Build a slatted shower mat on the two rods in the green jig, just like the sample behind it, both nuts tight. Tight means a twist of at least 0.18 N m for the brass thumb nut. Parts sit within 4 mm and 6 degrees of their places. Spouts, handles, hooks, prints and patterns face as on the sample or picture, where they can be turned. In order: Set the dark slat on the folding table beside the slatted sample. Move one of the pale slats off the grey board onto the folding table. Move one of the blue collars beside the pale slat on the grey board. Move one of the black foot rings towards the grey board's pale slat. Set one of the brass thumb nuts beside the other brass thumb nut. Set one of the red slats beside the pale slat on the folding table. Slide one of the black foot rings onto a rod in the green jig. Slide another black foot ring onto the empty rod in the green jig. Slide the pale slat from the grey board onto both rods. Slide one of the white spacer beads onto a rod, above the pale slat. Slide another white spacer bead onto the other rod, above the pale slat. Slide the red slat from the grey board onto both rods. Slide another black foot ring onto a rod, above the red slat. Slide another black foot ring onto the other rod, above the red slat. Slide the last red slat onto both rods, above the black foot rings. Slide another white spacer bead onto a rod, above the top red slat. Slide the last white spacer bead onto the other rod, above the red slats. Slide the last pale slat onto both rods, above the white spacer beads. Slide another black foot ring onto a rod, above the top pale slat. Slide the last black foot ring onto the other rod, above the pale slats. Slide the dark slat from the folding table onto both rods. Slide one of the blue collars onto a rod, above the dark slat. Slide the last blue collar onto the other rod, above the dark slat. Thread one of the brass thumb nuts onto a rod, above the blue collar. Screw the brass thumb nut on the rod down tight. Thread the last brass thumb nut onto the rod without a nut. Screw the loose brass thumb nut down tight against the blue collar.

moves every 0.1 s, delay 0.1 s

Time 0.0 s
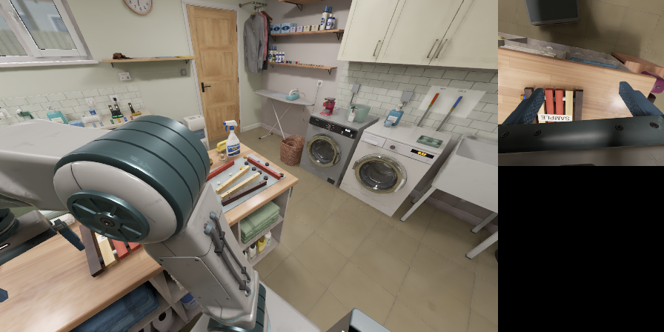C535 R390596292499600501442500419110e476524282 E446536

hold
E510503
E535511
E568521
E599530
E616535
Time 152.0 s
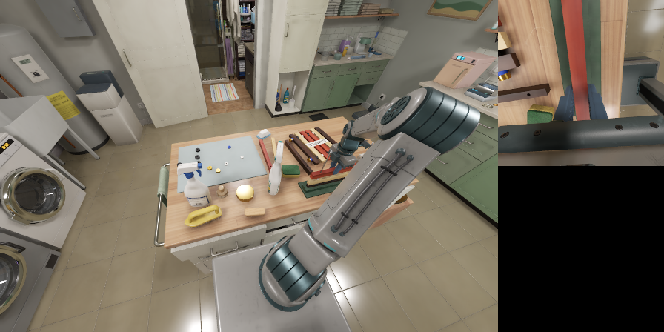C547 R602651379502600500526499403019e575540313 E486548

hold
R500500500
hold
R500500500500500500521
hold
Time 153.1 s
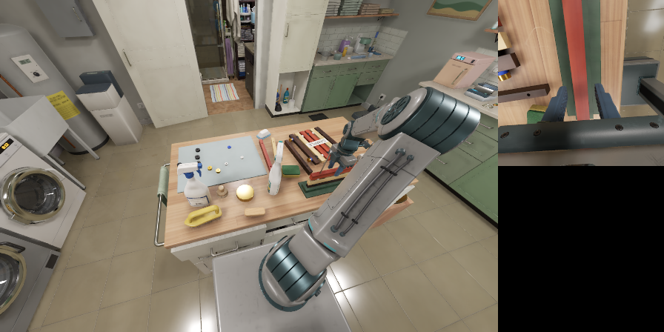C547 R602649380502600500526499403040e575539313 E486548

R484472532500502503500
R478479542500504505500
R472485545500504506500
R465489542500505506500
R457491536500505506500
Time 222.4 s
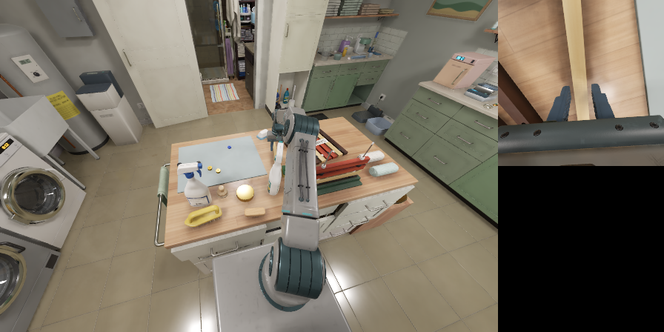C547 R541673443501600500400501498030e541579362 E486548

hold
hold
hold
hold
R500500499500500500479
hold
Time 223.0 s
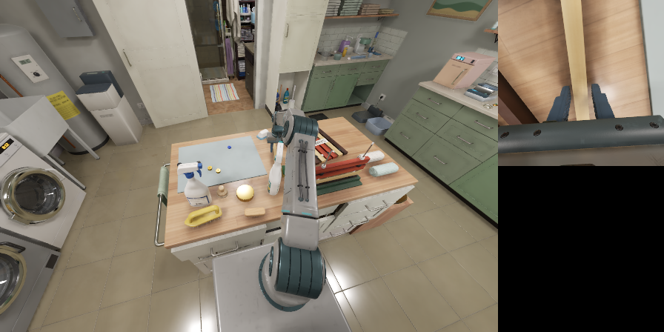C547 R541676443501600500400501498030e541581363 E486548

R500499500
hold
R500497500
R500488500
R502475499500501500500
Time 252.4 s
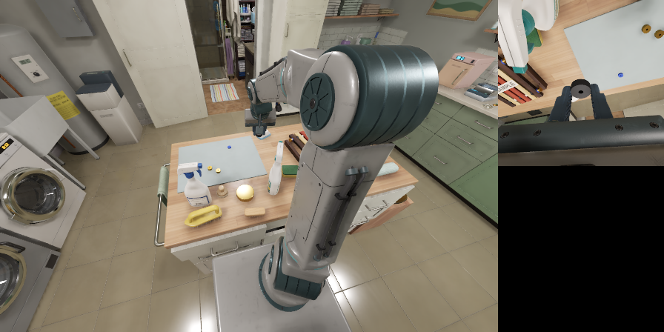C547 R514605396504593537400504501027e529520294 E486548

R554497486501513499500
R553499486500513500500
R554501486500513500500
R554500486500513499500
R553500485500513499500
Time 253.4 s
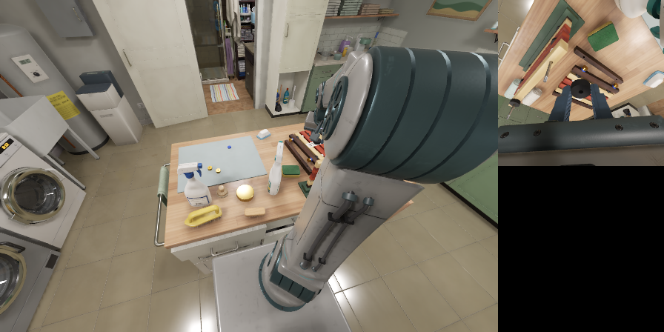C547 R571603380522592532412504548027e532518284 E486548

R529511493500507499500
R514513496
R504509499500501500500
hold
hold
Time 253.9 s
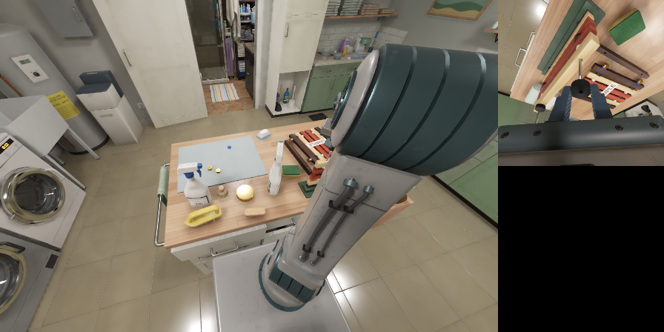C547 R585608376525592530418504557027e535519287 E486548

R500500500
hold
R500502500
R500504500
R500505500
R500505500
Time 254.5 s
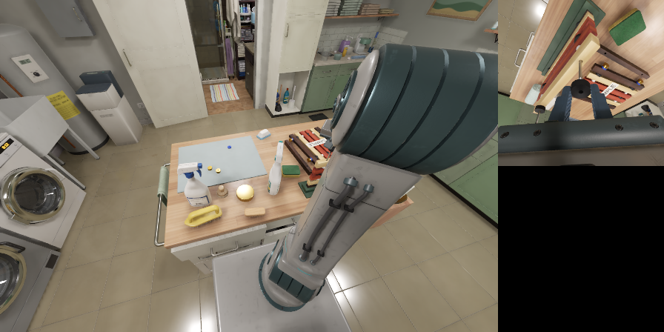C547 R585609376525592530418504557027e535519287 E486548

R499505499
R499505500
R500505500
R500506500
R500505499
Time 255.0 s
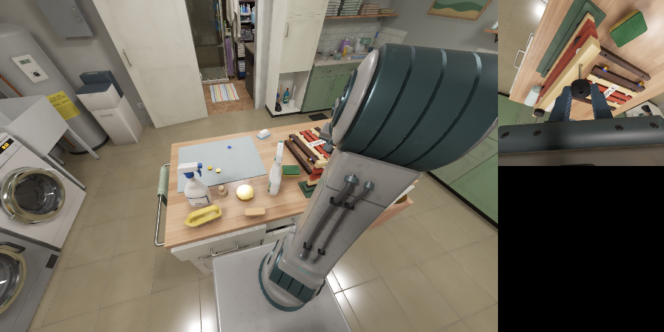C547 R585612376525592530418504557027e535519288 E486548

R499505500
R499503500
hold
hold
R500509500499500502500
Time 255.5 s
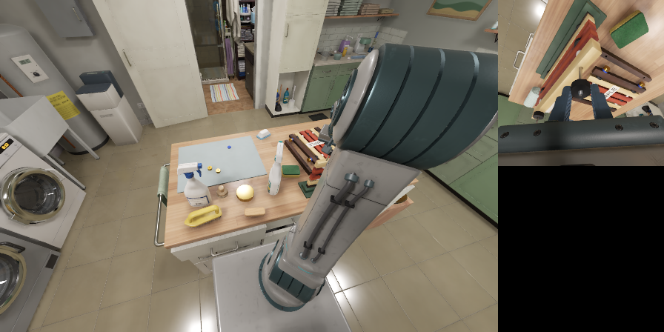C547 R585614376526592530418504557027e536519289 E486548

R500518500499500505500
R500521500499500505500
R500517500499500503500
R500514500
R500511500500500501500
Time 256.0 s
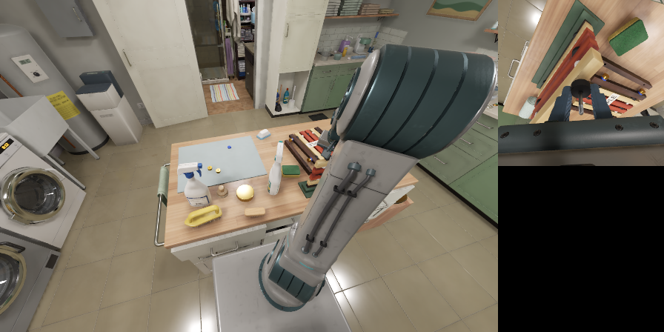C547 R585622376520594528418500557027e539520293 E486548

R500506500
hold
hold
R500500500500500500510
R500500500500500500508
hold
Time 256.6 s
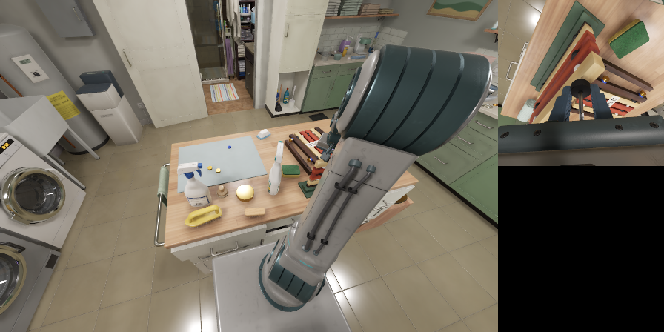C547 R585624376519594528418500557027e540521295 E486548

hold
R500498500
R500489500
R501480502
R507477511499496500500
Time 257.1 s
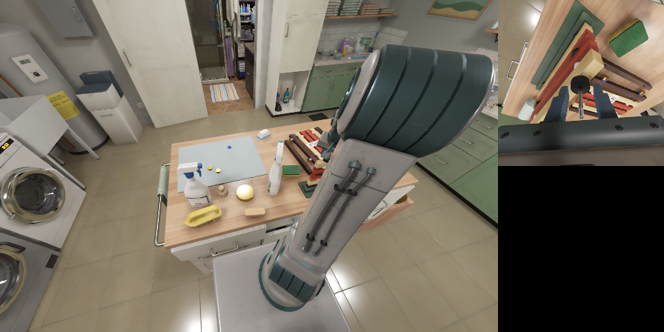C547 R585621376519594529418500557035e539520294 E486548

R514481522497492500500e514504512
R521492534495489501500
R525502541495487501500
R521506546495485501500
R515505546494485500500
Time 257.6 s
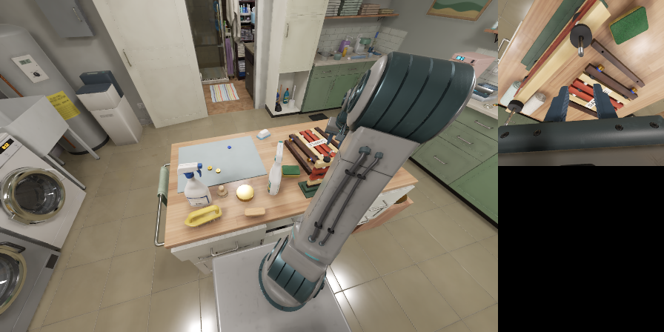C547 R594616392514596525409502542035e548524303 E486548

R505505539494484500500
R495507532494483500500
R487514529494483501500
R483523529494484501500
R480532530495485501500
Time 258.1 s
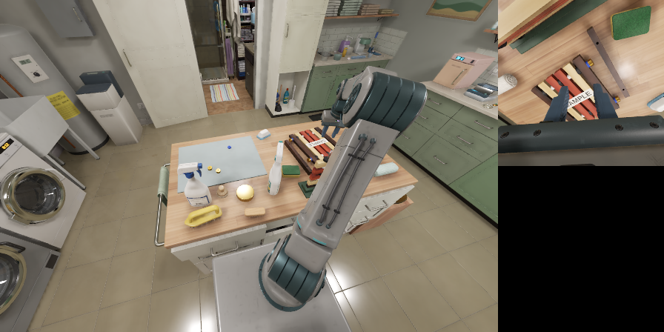C547 R593621411506599516401504512035e559536322 E486548

R479536530496486500500
R478537529496488500500
R478538528496489500500
R477539527496488501500
R477539526496487501500
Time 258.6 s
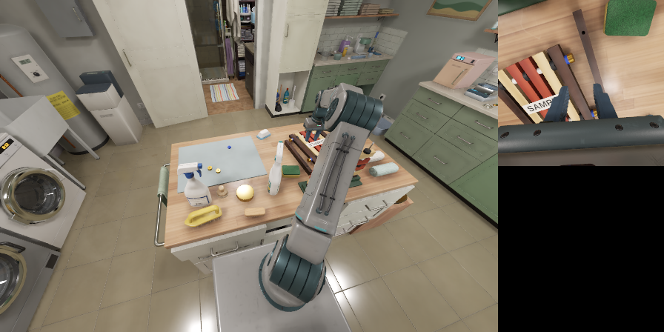C547 R582641426503600508401504488035e561552340 E486548

R479537524496487500500
R482533521496488500500
R486524516496491500500
R491516511498494500500
R496507505
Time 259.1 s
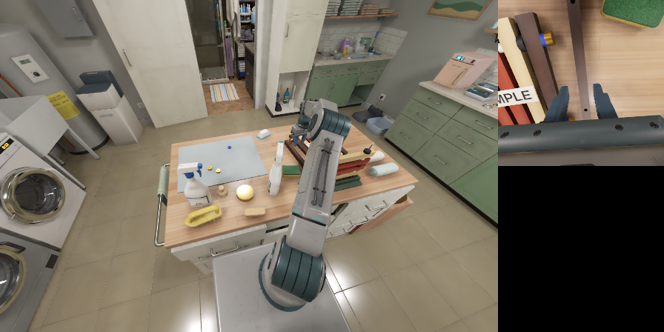C547 R572658437501600500405501468035e558571354 E486548

R499502501500499500500
hold
hold
R500508500500500500495
R500516500
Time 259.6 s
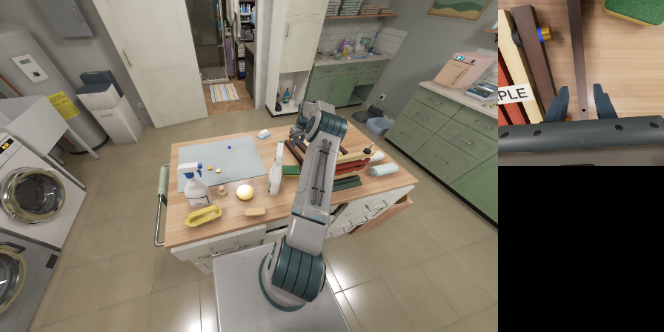C547 R572659438501600500406501466035e558574356 E486548

R500523500
R500524500
R500523499
R500520500
R500516500
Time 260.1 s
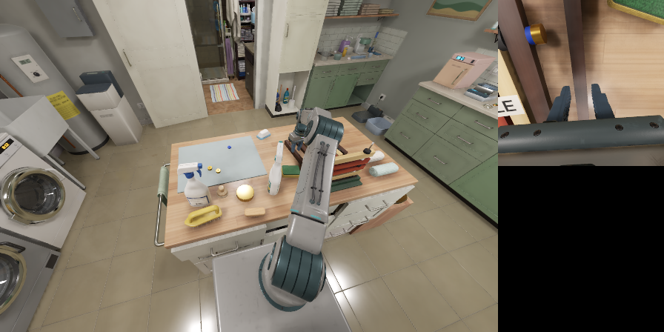C547 R572671438501600500406501466030e558579358 E486548

R500513500
R500507500
R500502500
hold
hold
R500500500500500500479
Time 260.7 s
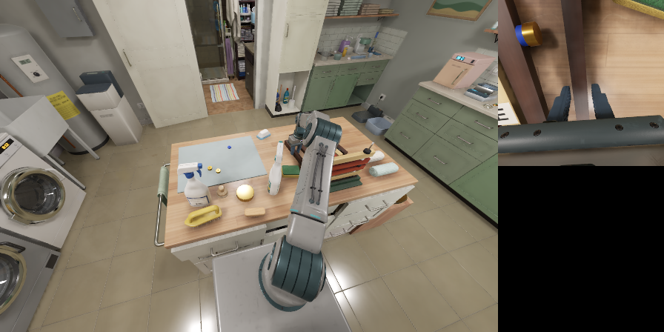C547 R572675438501600500406501466030e558582359 E486548

hold
hold
hold
R500498500
R500489500500501500500e504495496
R500478500500503500500e503490495
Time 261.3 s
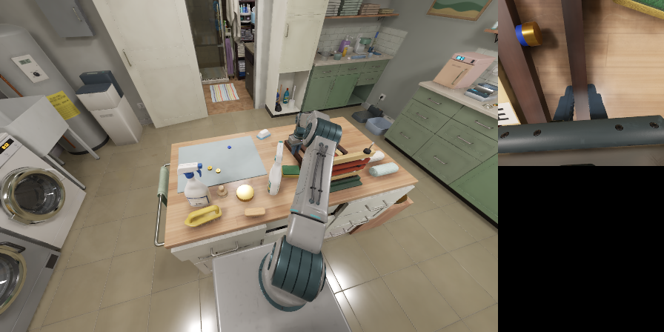C547 R572675438501600500406501466019e558582359 E486548

R502470498500509500500e499484494
R502467496500514500500
R506462491500517500500
R510457486500518500500
R513454484500518500500
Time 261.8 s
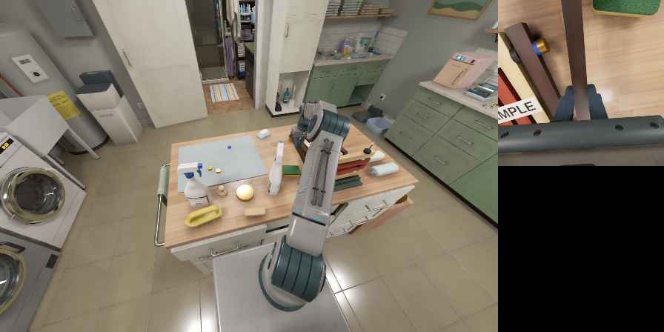C547 R574658436501600500401501487019e558572355 E486548

R513455483499518500500
R513457484499518501500
R512458484500518500500
R512458484500518500500
R512458484499518500500
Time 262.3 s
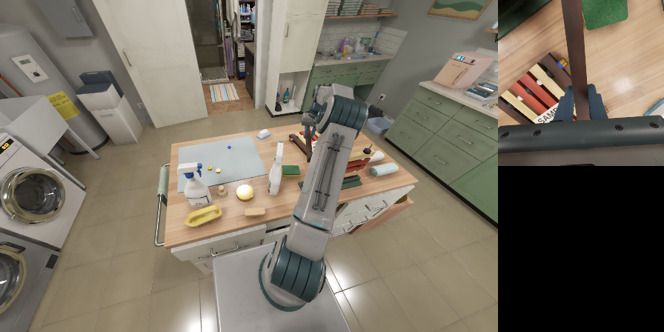C547 R580635427501600500402501521019e558557345 E486548

R513458484499519500500
R513459484500519500500
R513460483500519500500
R514463482500518500500
R516468481500518500500
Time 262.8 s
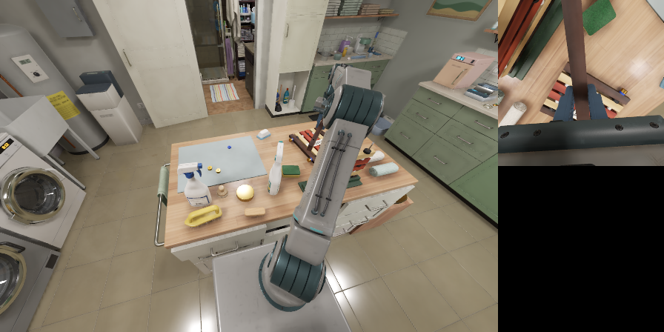C547 R587613418500600500416500554019e557547337 E486548

R518473477500519500500
R520480474499519500500
R523485471499518500500
R525492469500518500500
R528496467500519500500
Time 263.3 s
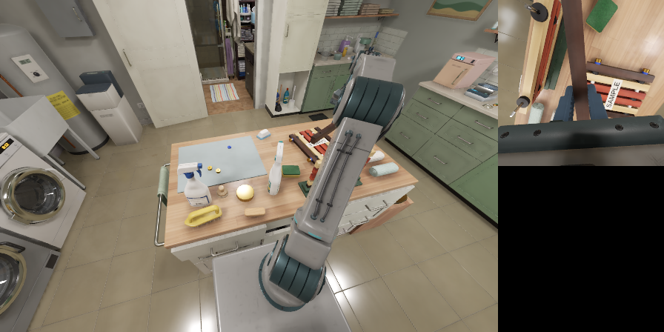C547 R598602405500600500439500579019e557540328 E486548

R529498465500519500500
R529500465500518500500
R526503467499517500500
R522507472499515500500e507495487
R514511483500510500500e506497491
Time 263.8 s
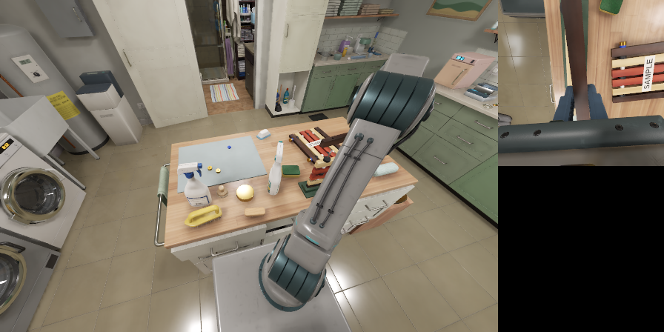C547 R612602387500600500468500595019e559534319 E486548

R507513491
R502508497
hold
R500500500
hold
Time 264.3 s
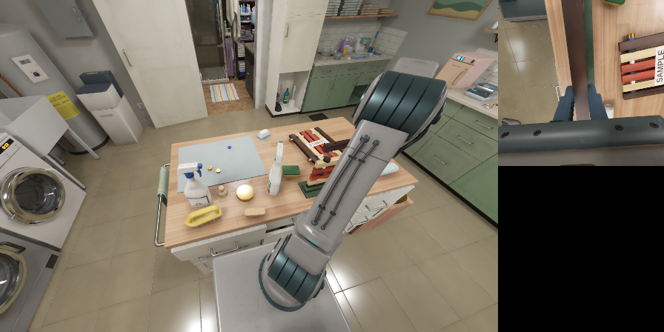C547 R615606383500600500474500597019e560534316 E486548

hold
R500501500499501500500
R500503500498501500500
R499505500
R499505500499500499500
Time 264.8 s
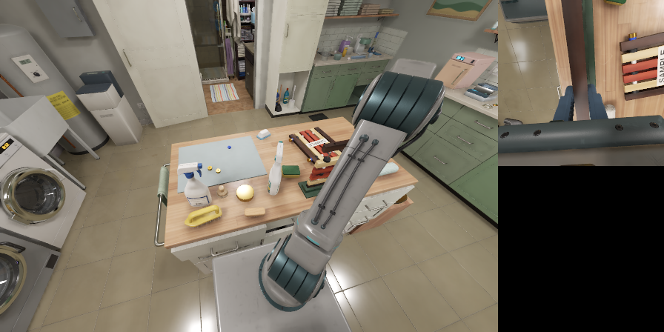C547 R615608383501600498475502597019e560534317 E486548

R499504500499500498500
R498503501499500496500
R499504501
R499504500
R500506500
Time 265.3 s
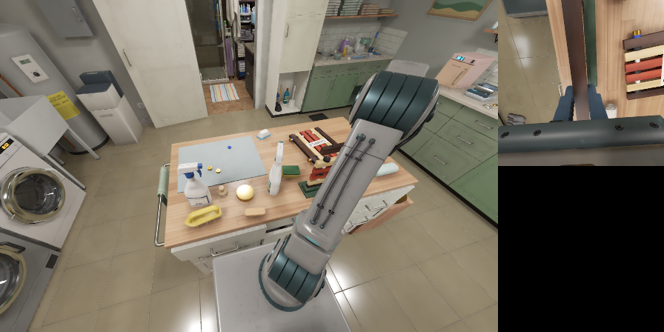C547 R615610383505600497475504597019e559534318 E486548

R499506500
R499505500
hold
hold
hold
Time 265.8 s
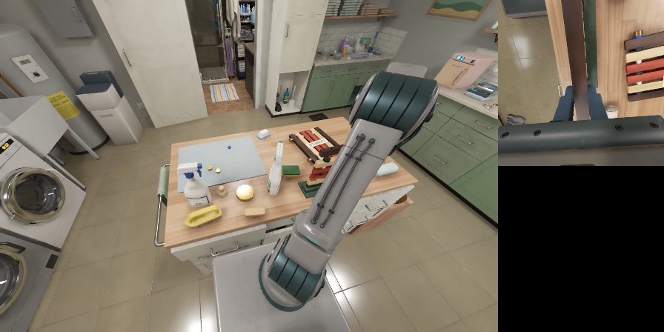C547 R615612383504600497475504597019e559534318 E486548

R500505500501500502500
R500511499503500503500
R501514499502500503500
R500511499501500502500
R500509500
R500508500
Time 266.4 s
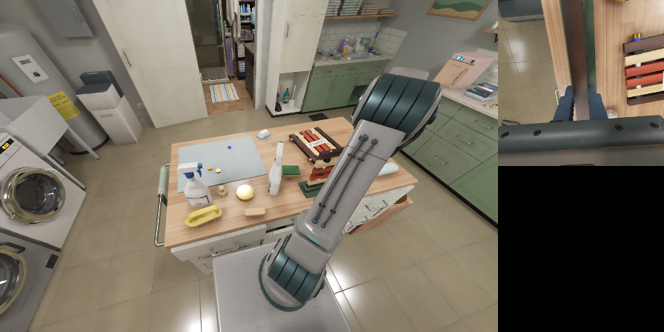C547 R615617383501600500474501597019e561535318 E486548

hold
R500501500
hold
hold
R500500500500500500515
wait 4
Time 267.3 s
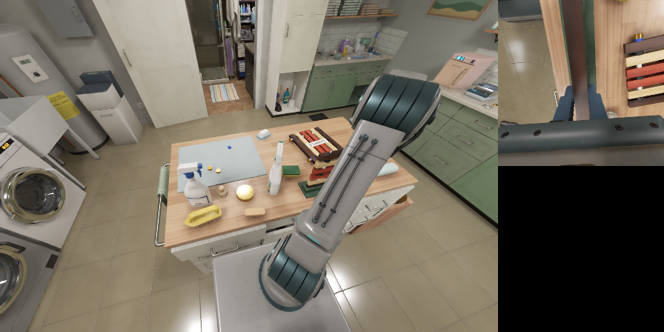C547 R615620383500600500474500597019e562536319 E486548

hold
R500494500
R500483500
R493475500501498500500
R481472501503493501500
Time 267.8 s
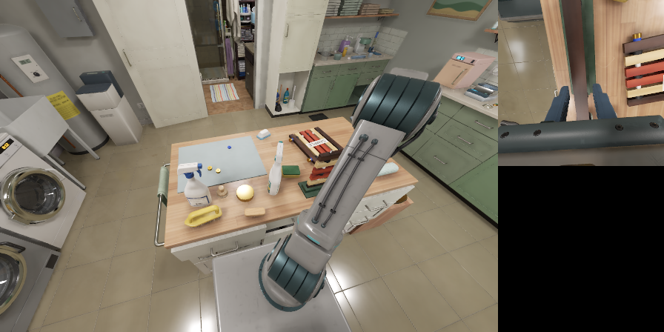C547 R615617383500600500474500597034e561535318 E486548

R468476503504488501500
R458483505505485501500
R452489506505483501500
R451491505506482501500
R450491505506482501500
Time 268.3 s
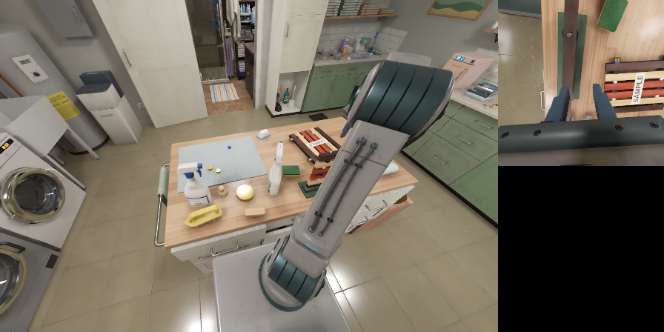C547 R598606385498600507454493589034e552528310 E486548

R448490505506482501500
R447490506506482501500
R447491505506483501500
R448493505506483501500
R449494505506482501500
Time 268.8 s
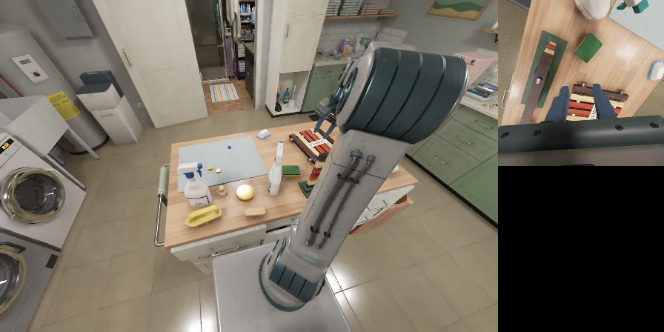C547 R570601388493598517428484567034e542522300 E486548

R451495505506482501500
R452496505506482502500
R453497505506482502500
R455498504506482501500
R457500504506482501500
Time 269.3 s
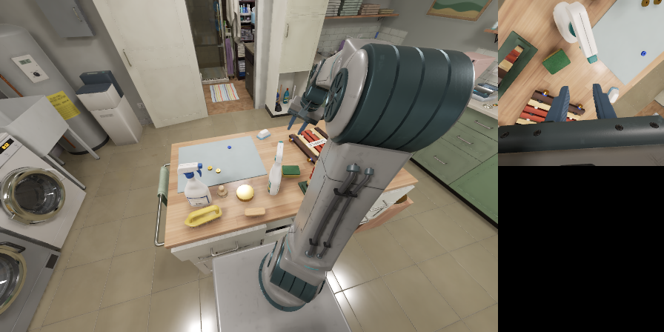C547 R544599391485596524411476538034e535520294 E486548

R458502504506482501500
R459505504506482501500
R458508504506482501500
R457511504506483501500
R456514504506483501500
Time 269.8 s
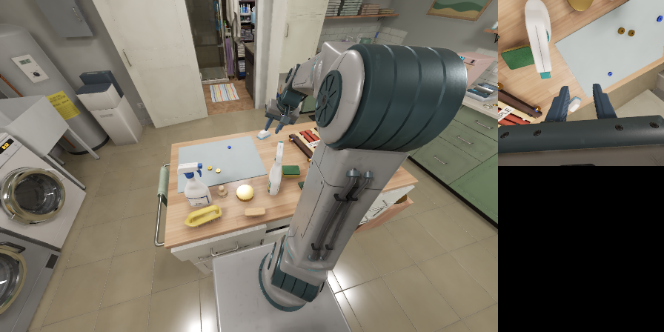C547 R523600393476593527404473507034e532520293 E486548

R454517504506482501500
R453520504506482501500
R452523504505482501500e504506521
R453525504505483501500
R454526504506483502500
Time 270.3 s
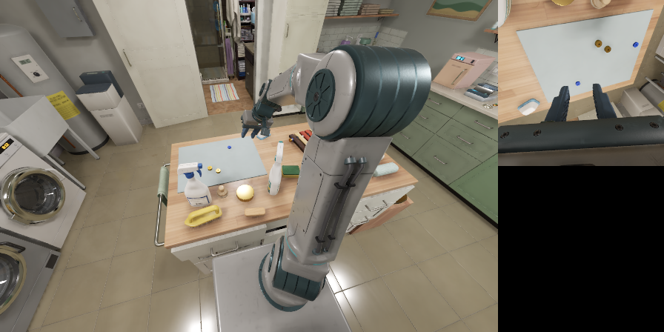C547 R496610395465590527409473469034e532522301 E486548

R454527503506483502500
R456527503506483501500
R458527503506482501500
R458527503506482501500
R458527503507482501500
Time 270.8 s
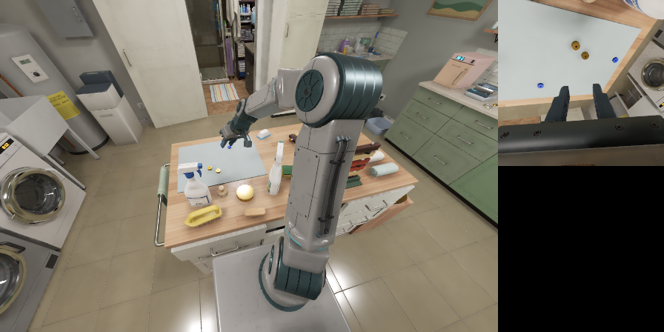C547 R472625397455586523424477439034e533528318 E486548

R458527503507482501500
R458526503506483501500
R458526502506483501500
R458527502506482501500
R459527503506482501500
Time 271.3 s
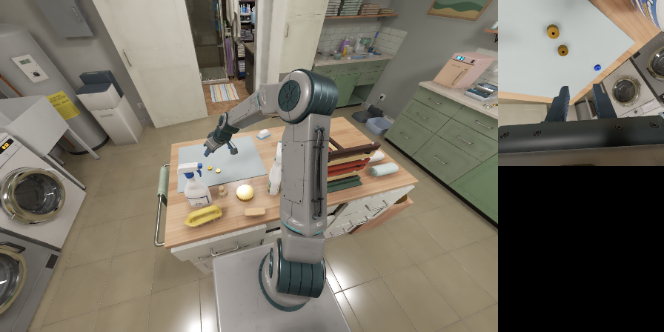C547 R450639399447583516449484416034e528540336 E486548

R459527503506482501500
R458526502506482501500
R458526502506483502500
R460526503506483502500
R463525503506484501500
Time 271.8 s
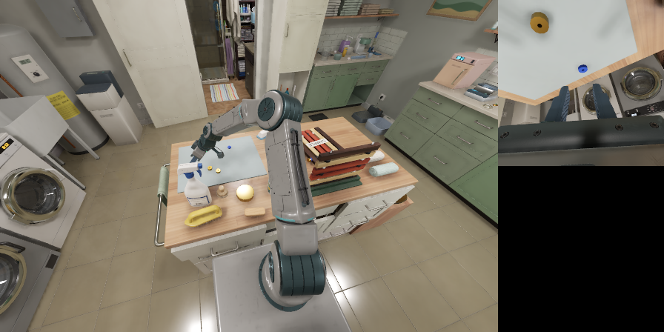C547 R427654401442581506480493402034e518558352 E486548

R469520501505487501500
R478514500503491501500
R488508501502495500500
R496503501501498500500
hold
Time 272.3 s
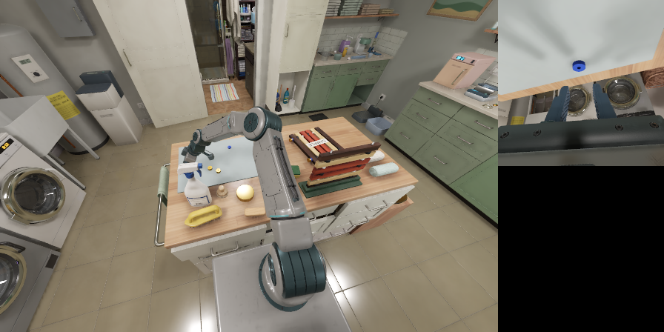C547 R413664402441580500501500400034e509572358 E486548

hold
hold
hold
R498508500
R496516500
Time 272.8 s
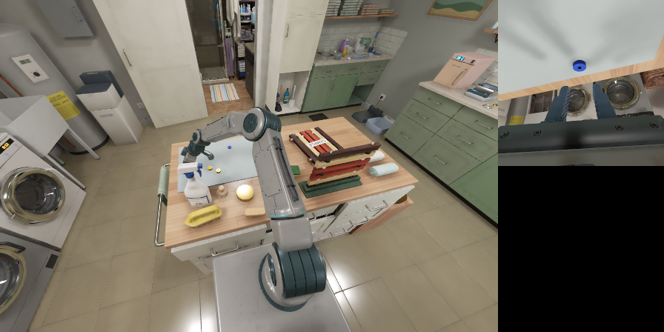C547 R412664402440580500502501400034e509572358 E486548

R494522500
R495521500
R496518500
R497514500
R498508500
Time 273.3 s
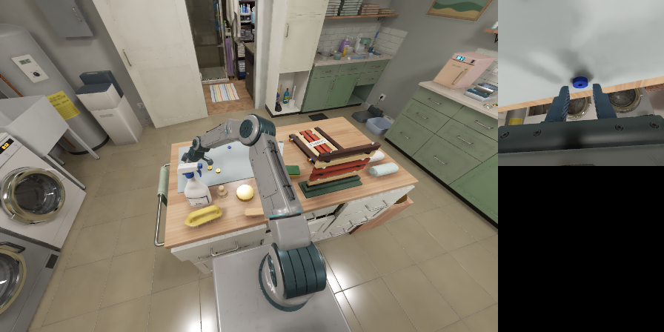C547 R410674401440580499502501400034e506579361 E486548

hold
R500500500
hold
R500500500500500500479
hold
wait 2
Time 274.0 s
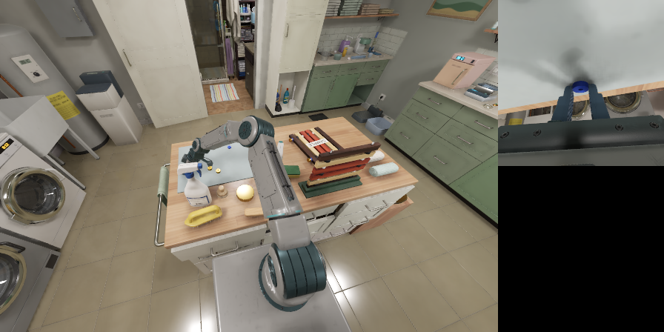C547 R409676402440580499502501400021e506581361 E486548

R500498500
R501488500
R503476500500501500500
R516467499500504500500
R530463498500507500500
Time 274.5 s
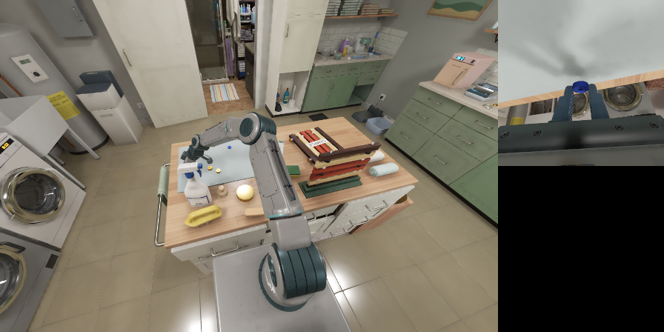C547 R410671402440580500501501400021e507577360 E486548

R540461499501509500500
R543462498501510499500
R543464498500510499500
R543464498500510499500
R543464499500511500500
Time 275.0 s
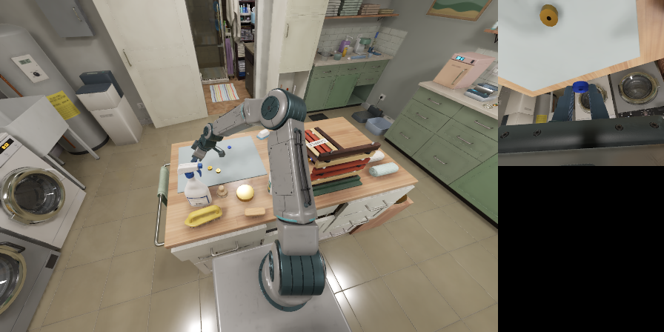C547 R432649401442581512483502402021e522555350 E486548

R543463499500511500500
R543463499500510499500
R544464498500510499500
R543464498501510500500
R544464498501510500500
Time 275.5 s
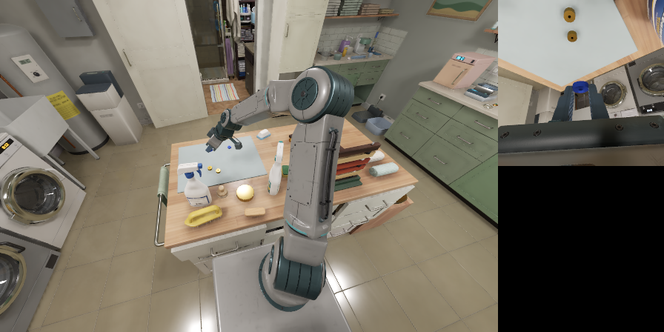C547 R455630400446581524463503407021e535537332 E486548

R545466499500510499500
R546468498500510499500
R548470498500510500500
R550473498501510500500
R552476499501511500500
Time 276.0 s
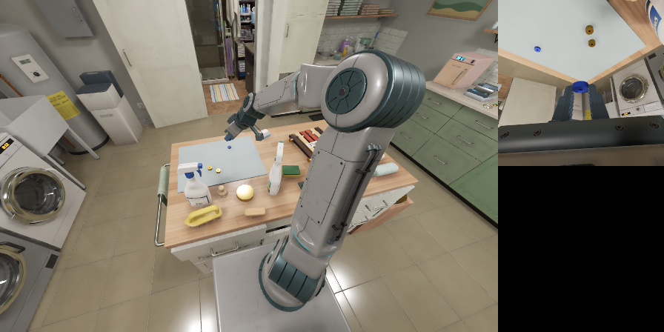C547 R480612398452581535447504416021e542526310 E486548

R553480498500511499500
R554485498500512499500
R556489498501512500500
R557494497501512500500
R558497497500512499500
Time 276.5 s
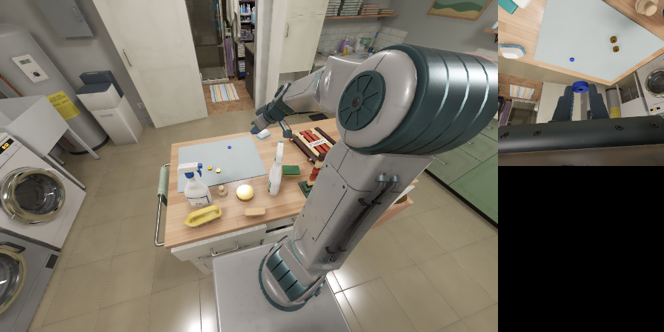C547 R510603397461580545430506429021e539520292 E486548

R558500497500512499500
R558500497501511499500
R558500497501511499500
R558500497500511500500
R558501498500511500500
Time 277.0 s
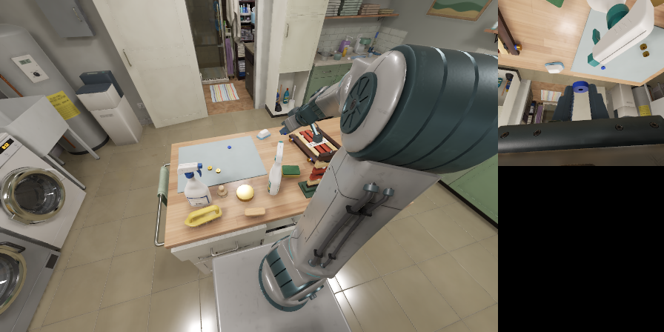C547 R540603395472580553417507445021e538519287 E486548

R558500497501511499500
R557500496501510499500
R557500496500510499500
R558501497500510500500
R558501497501510500500
